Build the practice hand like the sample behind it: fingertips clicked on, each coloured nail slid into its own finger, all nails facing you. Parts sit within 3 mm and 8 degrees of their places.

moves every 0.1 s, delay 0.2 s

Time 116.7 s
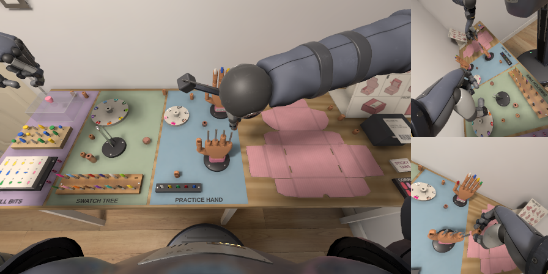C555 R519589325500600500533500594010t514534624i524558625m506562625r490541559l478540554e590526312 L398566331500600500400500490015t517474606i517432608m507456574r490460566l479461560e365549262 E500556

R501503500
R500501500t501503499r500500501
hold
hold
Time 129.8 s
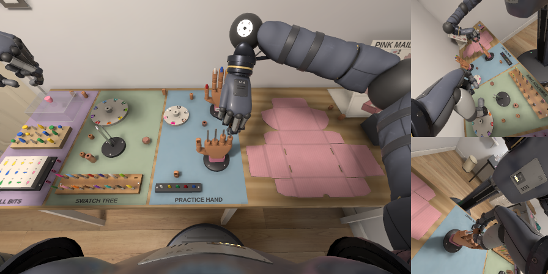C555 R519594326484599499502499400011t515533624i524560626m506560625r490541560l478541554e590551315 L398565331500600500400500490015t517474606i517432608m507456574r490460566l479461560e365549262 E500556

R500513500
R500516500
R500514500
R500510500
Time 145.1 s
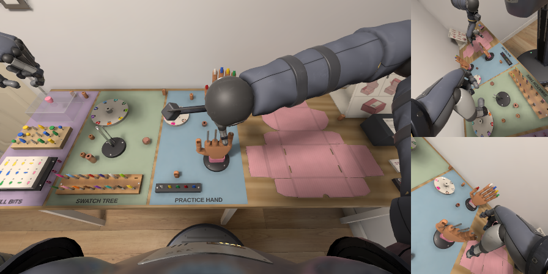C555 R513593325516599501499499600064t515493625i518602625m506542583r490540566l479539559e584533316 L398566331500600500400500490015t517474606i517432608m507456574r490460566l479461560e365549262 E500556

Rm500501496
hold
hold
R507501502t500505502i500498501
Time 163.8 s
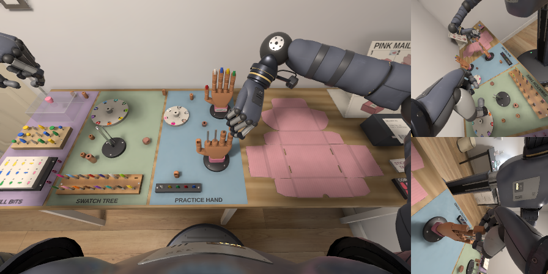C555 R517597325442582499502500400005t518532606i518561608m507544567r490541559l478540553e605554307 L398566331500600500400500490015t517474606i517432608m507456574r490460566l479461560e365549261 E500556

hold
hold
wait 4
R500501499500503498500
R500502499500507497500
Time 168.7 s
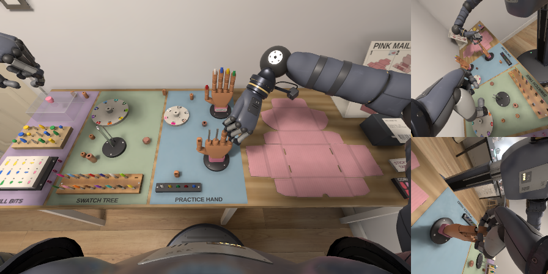C555 R517604326447584506489500401004t514533606i519558606m507547562r490543556l478541551e607557306 L398566331500600501400500490015t517474606i517432608m507456574r490460566l479461560e365549262 E500556

R500497501t505513493
R500492500
R500490500t503511495i502490495
R500491500t501507497i501493497m500500499l500501499
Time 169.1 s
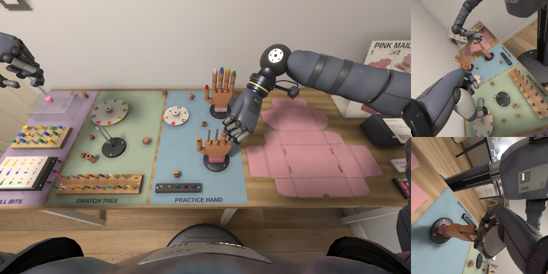C555 R517603325447585506489500401004t516533606i518559607m507546563r490543556l478541551e607556305 L398566331500600500400500490015t517474606i517432608m507456574r490460566l479461560e365549261 E500556

R500494500t501505498i501495498
hold
Ri501494497l501500500
Rt500505498
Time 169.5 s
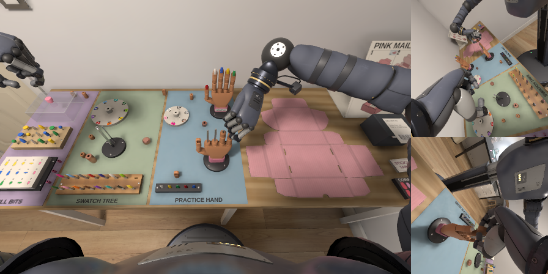C555 R517599325447585506489500401004t517533606i518560608m507546562r490543556l478542550e607555305 L398566331500600500400500490015t517474606i517432608m507456574r490460566l479461560e365549262 E500556

hold
hold
R500496500t500504498i501495497m500500501e502495499
R501492500t500503498e502494499
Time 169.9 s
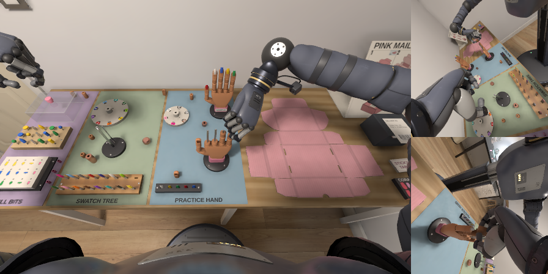C555 R517599325447585506489500401005t516533606i518560608m507546562r490543556l478542550e607555305 L398566331500600500400500490015t517474606i517432608m507456574r490460566l479461560e365549261 E500556

R503494503500502501500t500502499i501496498m500499501r500500501l500499501e504498497
R507501507501505503500i501497498m500499502e507502494
R515511516501511506500t501501499r500499502l501499502e516507486 Le501503502
R524518524501517508500m500499502r500499502l501499502
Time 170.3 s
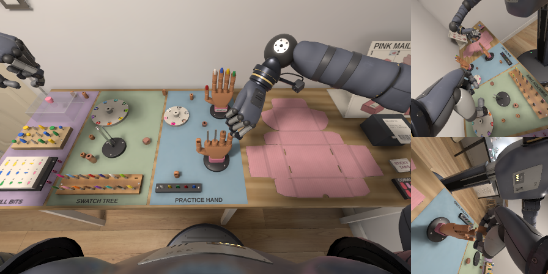C555 R518597326446584507487500401005t516533606i518560607m507545563r490543556l478542551e608554305 L398566331500600500400500490015t517474606i517432608m507456574r490460566l479461560e365549261 E500556

R530524531502521510500i500497499m500500502r500499502
R532525534503523511500m500500502l500500502
R529523529503521510500m500500502r500500501
R522518523504517507500i501496498
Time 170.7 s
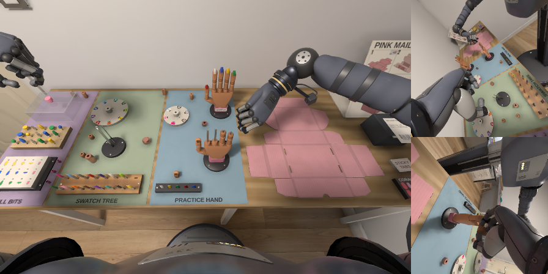C555 R530606340439575527457498410005t517533606i518561608m507544566r490541559l478541553e618561294 L398565331500600500400500491015t517474606i517432608m507456574r490460566l479461560e365549262 E500556

R514513515503511504500t500502499l501500500
R510509511502507503500i501495498m500500499r500500499l501500499e505502492
R511515512502509504500t500501500i500497499e504504493
R514525515503511505500t500501499m499500500r499500500l500499500e503511492
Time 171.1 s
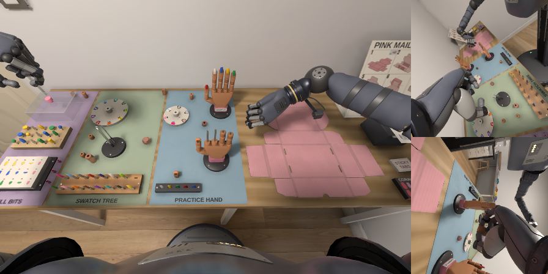C555 R537612348440569540442498418005t517533606i518561607m507544567r490542559l479541554e622564288 L398565331500600500400500490015t517474606i517432608m507456574r490460566l479461560e365549262 E500556

R513539513503510504500m500500501r500500501e499526491
R509549510502507503500l500500501e493537492
R504552505e488539495
R501547502t500502499m500500501e487532496
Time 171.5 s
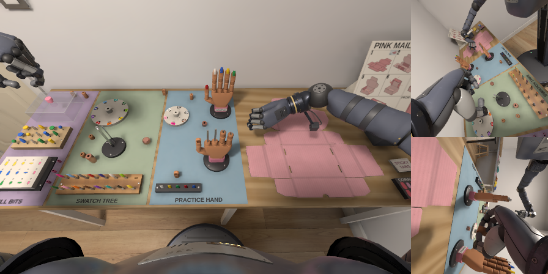C555 R542625354442564551432496427005t517532606i518561608m506544567r490541559l478540554e623570285 L398566331500600500400500490015t517474606i517432608m507456574r490460566l479461560e365549262 E500556

R500534500t500501499
R500521499
R500510499
R500505500500501500500t500502499i501496498
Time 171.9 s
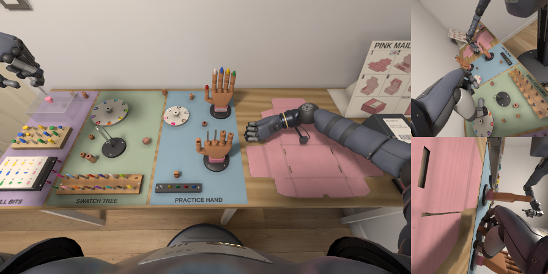C555 R543643355442563552431496428005t517532606i518561608m507544567r490542560l478540554e618584284 L398566331500600500400500490015t517474606i517432608m507456574r490460566l479461560e365549262 E500556

R499504500m500500499e498507498
R499504500r500500499l500500499e497509497
R500504500
R501503500t500501499i500497499
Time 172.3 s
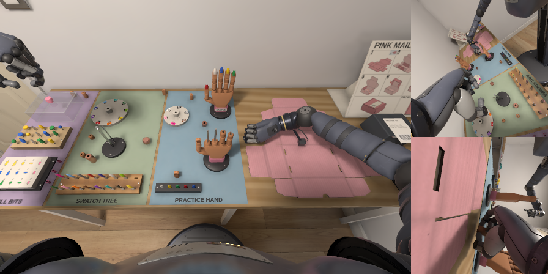C555 R542645355443563553430496428005t517532606i518560608m507544567r490542560l478540554e616586283 L398566331500600500400500490015t517474606i517432608m507456574r490460566l479461560e365549262 E500556

R500502500m500500501r500500501l501500501
hold
hold
R500501500502500502500t500502499i501496498
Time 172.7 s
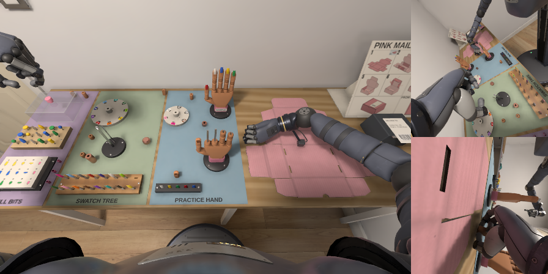C555 R543646355443563553430496429005t516532606i518561608m507544567r490542559l479540554e616588283 L398566331500600500400500490015t517474606i517432608m507456574r490460566l479461560e365549262 E500556

R501501500503500504500i501497499
R501501500502500503500t500501500i500499500
Rt500499500i499501500
Rt500497500i499502500
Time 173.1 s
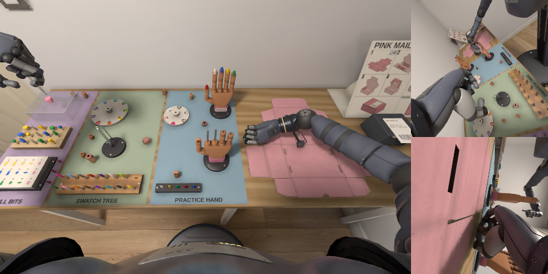C555 R543646355441559554430495428005t516532606i518561608m507544567r490542560l479540555e616589282 L398566331500600500400500490015t517474606i517432608m507456574r490460566l479461560e365549262 E500556

Rt500496500i500503500
Rt500495500i500504499
Rt500494500i499507499m500500503r500500502l500500502
Rt501495501i499505500m500499505
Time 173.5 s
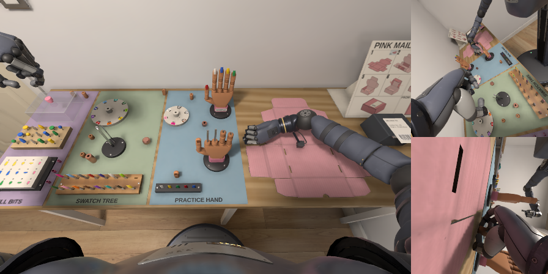C555 R543647355440559554430495428009t516529606i518563608m507544567r490542560l479540555e616589282 L398566331500600500400500490015t517474606i517432608m507456574r490460566l479461560e365549262 E500556

Rt501497500m500500505l500500503
Rr500500502
R500500500m500500502
R500499500r500500502l500499501
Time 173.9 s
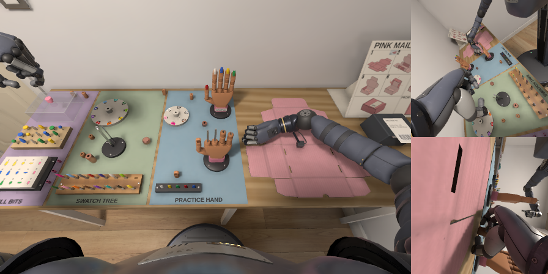C555 R543646355440559554430495428017t516524606i517569608m507544572r490542562l479540557e616589282 L398566331500600500400500490015t517474606i517432608m507456574r490460566l479461560e365549262 E500556

R500497499
R500494500r500499502l500499501
R500492500t500501500
R500488500l501500501
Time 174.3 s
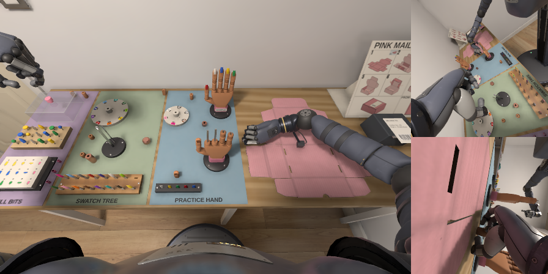C555 R542645355440559554430495428017t517524606i517569608m507543574r490541565l478539559e616589282 L398566331500600500400500490015t517474606i517432608m507456574r490460566l479461560e365549262 E500556

R500485500
R500484500499501499500
R500486499498503498500
R501489500496505496500
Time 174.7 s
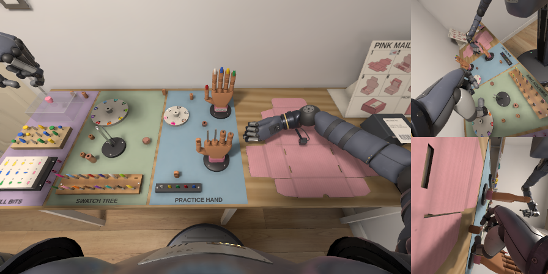C555 R543640355441559554430496429017t517525606i517569608m507543574r490541566l479539559e617587281 L398566331500600500400500490015t517474606i517432608m507456574r490460566l479461560e365549262 E500556

R500492500495507494500i500499500
R500493500493510492500t500501500
R500493500491512491500
R500493501491510492500
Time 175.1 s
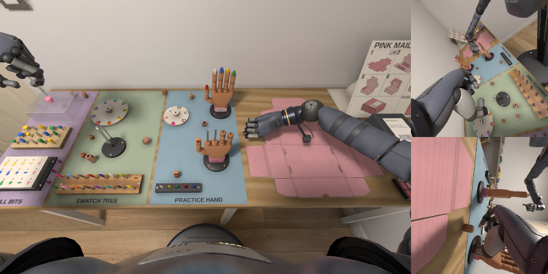C555 R543636355450567555424497435016t517525606i517569608m507543574r490541566l479539559e620583281 L398566331500600500400500490015t517474606i517432608m507456574r490460566l479461560e365549262 E500556

R500495501493508494500
R500498500493508494500
R500500500494507495500
R500503501496504497500
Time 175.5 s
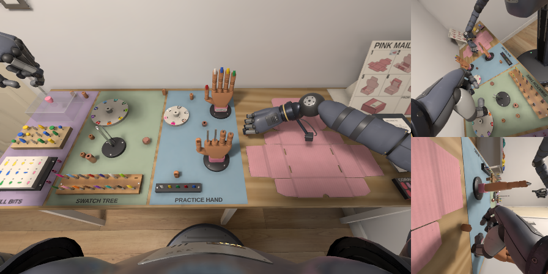C555 R544634356467578553415499448015t517525606i517568608m507543574r490541566l479539559e622577282 L398566331500600500400500490015t517474606i517432608m507456574r490460566l479461560e365549262 E500556

R500508500
R500507500
R501504500
hold
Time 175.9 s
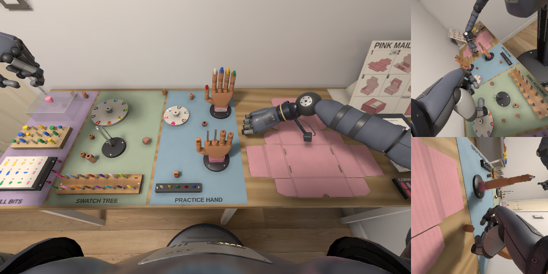C555 R544637356473582550412500452015t517525606i517568608m507543574r490541566l479539559e621576284 L398566331500600500400500490015t517474606i517432608m507456574r490460566l479461560e365549262 E500556

R500500499
hold
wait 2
R500495500
R500490500
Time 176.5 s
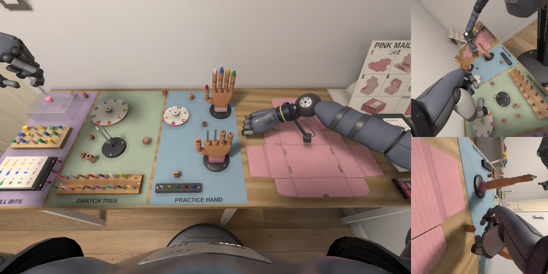C555 R544637356472582550412500452015t517525606i517568608m507543574r490541566l479539559e621577284 L398566331500600500400500490015t517474606i517432608m507456574r490460566l479461560e365549262 E500556

R499488501500501500500
R498490501500503500500
R496495502500504500500
R495501502500505500500
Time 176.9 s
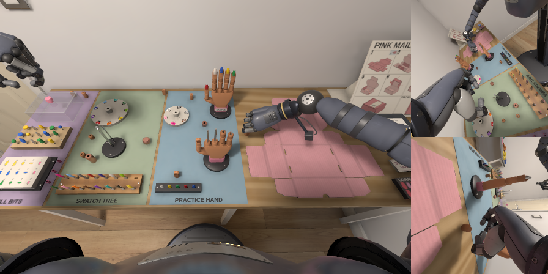C555 R544633356473582550412500453015t517525606i517568608m507543574r490541566l479539559e622575284 L398566331500600500400500490015t517474606i517432608m507456574r490460566l479461560e365549262 E500556

R495504503500506500500
R497506502500505500500
R498508500
R499509500
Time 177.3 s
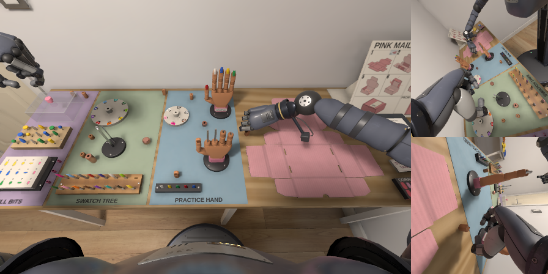C555 R542633357477582552408500460015t517525606i517568608m507543574r490541566l479539559e622575284 L398566331500600500400500490015t517474606i517432608m507456574r490460566l479461560e365549262 E500556

R500507500
R501504500
hold
hold
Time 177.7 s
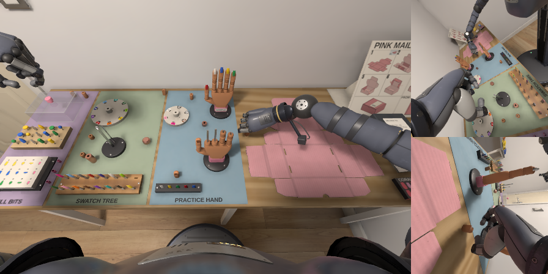C555 R542637357478582553408500461015t517525606i517568608m507543574r490541566l479539559e621577284 L398566331500600500400500490015t517474606i517432608m507456574r490460566l479461560e365549262 E500556

R500500500
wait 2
R500504500
R500508500500501500500
R500514501
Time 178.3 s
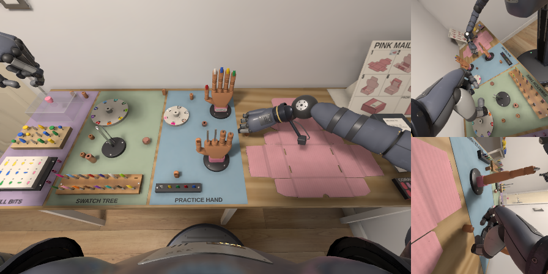C555 R542637357478582553408500461015t517525606i517568608m507543574r490541566l479539559e621577284 L398566331500600500400500490015t517474606i517432608m507456574r490460566l479461560e365549262 E500556

R499518501e496505502
R499516500501500500500t500502500i500497499m500500499r500500499l500500499
R500510500i500499500m500500501r500500501l500499500
R500505499i500498499m499500500r499500500l500500499
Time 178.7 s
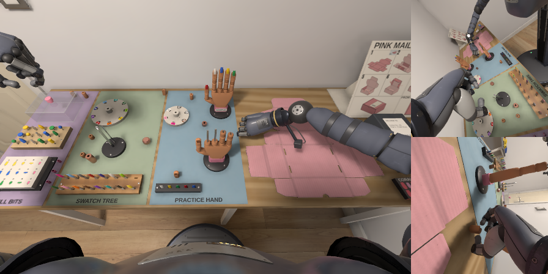C555 R542644357478582553407500462015t517525606i517568608m507543574r490541566l479539559e619579284 L398566331500600500400500490015t517474606i517432608m507456574r490460566l479461560e365549262 E500556

Ri500501500r500500501l500500501
R501501500t500503500i500496500m500500501
Rt501504500
Rt501501500i501495500
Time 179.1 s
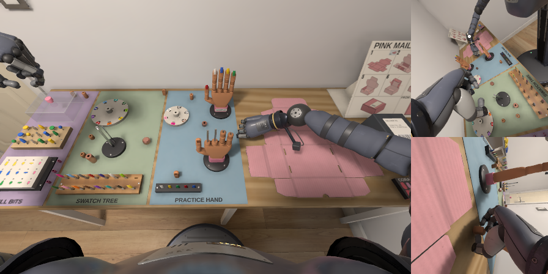C555 R542645357478582553407500462012t517527606i517567607m506543574r490540566l479539559e619580284 L398566331500600500400500490015t517474606i517432608m507456574r490460566l479461560e365549262 E500556

Rt500499500i500499500
Rt500501499i500499499m500500499r500500498l500500499
Rt500502499i500499499m500500497r500500497l500500497
Rt500504499i500498499l501500497
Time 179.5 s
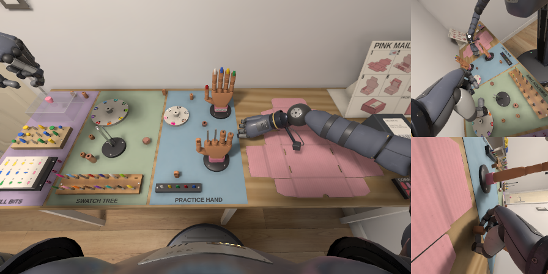C555 R542645357478582553407500462010t517528606i518563607m506543574r490541566l479539560e619580284 L398566331500600500400500490015t517474606i517432608m507456574r490460566l479461560e365549262 E500556

Rm500500497r500500497
Ri500498500m500500497r500500497l501500498
Rm500500497l500500498
Rm500500497r499501498l500501498
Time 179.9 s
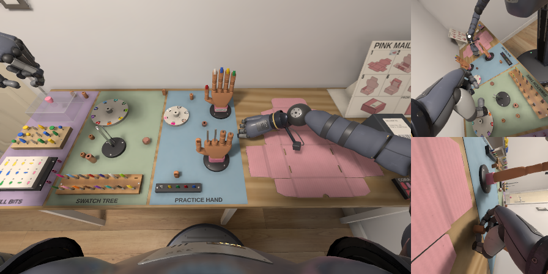C555 R542646357478582553407500462007t517531606i518561607m506544570r491540563l479539557e619580284 L398566331500600500400500490015t517474606i517432608m507456574r490460566l479461560e365549262 E500556

Ri500498500m500500499
hold
Rt500501500
hold
R500499500
R500493500
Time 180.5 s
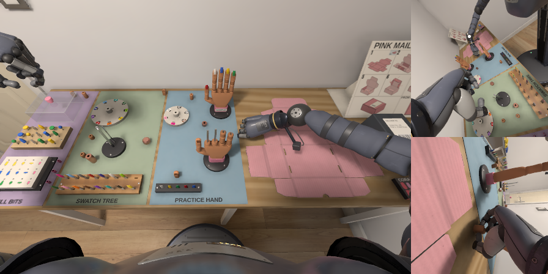C555 R542646357478582553407500462006t517532606i518561607m507544568r490541560l479540555e619580284 L398566331500600500400500490015t517474606i517432608m507456574r490460566l479461560e365549262 E500556

R500485500
R500470500
R499457500500498500500
R493451499500490500500e502481508
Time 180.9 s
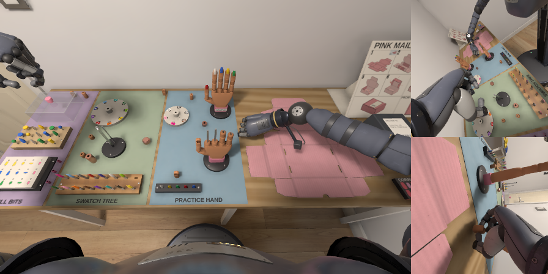C555 R542642357478582553407500462005t517532606i518561608m507544568r490541560l479540555e620579284 L398566331500600500400500490015t517474606i517432608m507456574r490460566l479461560e365549262 E500556

R488454497499483500500
R487466497499481500500
R488478498500482500500
R489484497500483500500
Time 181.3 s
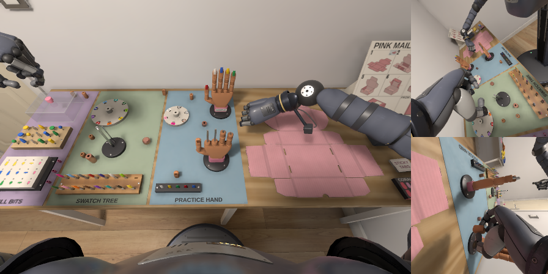C555 R539623357471582550413500450005t517532606i518561608m507544568r490541560l479540555e621572287 L398566331500600500400500490015t517474606i517432608m507456574r490460566l479461560e365549262 E500556

R489484495500483500500
R484480487500477500500
R478473478500470500500e482491522
R476470468500467500500e482489521
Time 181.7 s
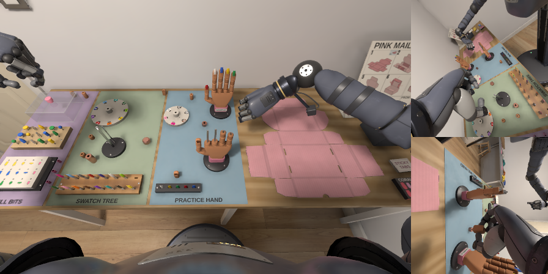C555 R533615354459582541430500429005t517532606i518561608m507544568r490541560l479540555e616571293 L398566331500600500400500490015t517474606i517432608m507456574r490460566l479461560e365549262 E500556

R476471459499467500500e482490519
R479474457499469499500e484491516
R482478460500474499500i501497498e485493514
R486485470500481500500t501502499i501496498e488496510
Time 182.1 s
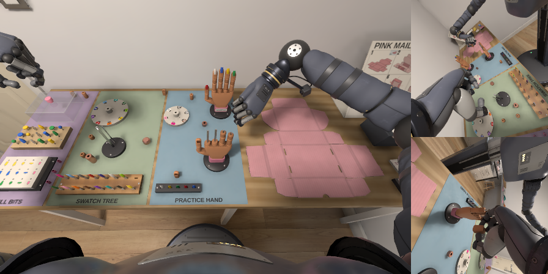C555 R523602340445582518470500405005t517532606i518561608m507544568r490541560l479540555e609567302 L398566331500600500400500490015t517474606i517432608m507456574r490460566l479461560e365549261 E500556

R491492481499488500500m500500499
R496500491499494500500r500500499
R499505497i500497499
R500506500t499501500m500500501
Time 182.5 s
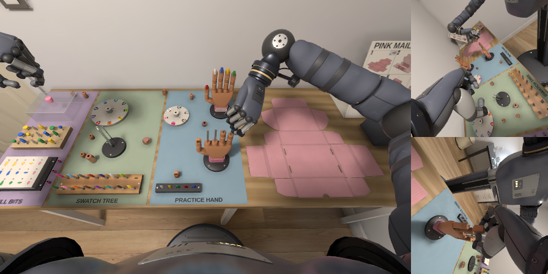C555 R517595326443582501499500400005t518532606i518561607m507544568r490541560l479540555e604565306 L398566331500600500400500490015t517474606i517432608m507456574r490460566l479461560e365549262 E500556

R500503500r500500501
R500501500
hold
hold
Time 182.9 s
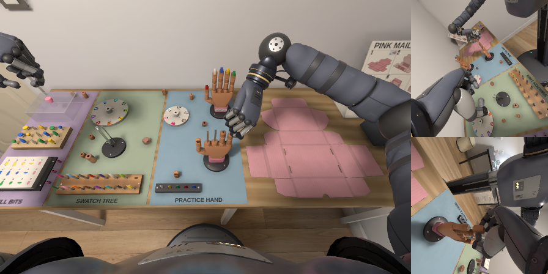C555 R517597326443582499501500400005t517532607i518561607m507544568r490541560l479540554e603566306 L398566331500600500400500490015t517474606i517432608m507456574r490460566l479461560e365549262 E500556

hold
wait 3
R500501499500504500500
R500503499500508501500
R500503499500511501500
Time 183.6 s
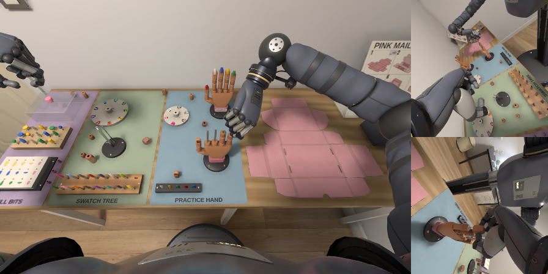C555 R517597326443582499501500400005t517532607i518561607m507544568r490541561l479540555e603566306 L398566331500600500400500490015t517474606i517432608m507456574r490460566l479461560e365549262 E500556

R500503499500513501500
R499504499500510501500
R500505499500505501500
R501504500
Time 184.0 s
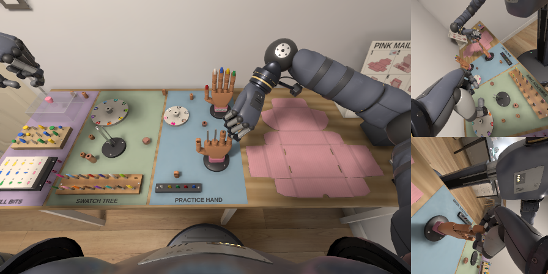C555 R516599326443581508486500401005t517532607i518561607m507544568r490541561l479540555e607567303 L398566331500600500400500490015t517474606i517432608m507456574r490460566l479461560e365549262 E500556

R502504501500500502500
R503504500
R503503500500500502500
R502502500
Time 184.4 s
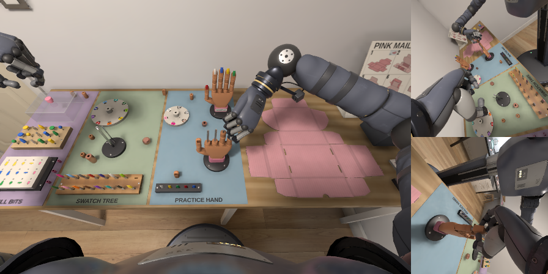C555 R517600326442580511481500402005t517532607i518561607m507544568r490541561l479540555e609568301 L398566331500600500400500490015t517474606i517432608m507456574r490460566l479461560e365549262 E500556

hold
Rt501502499
Rr500501499
Rm500500499
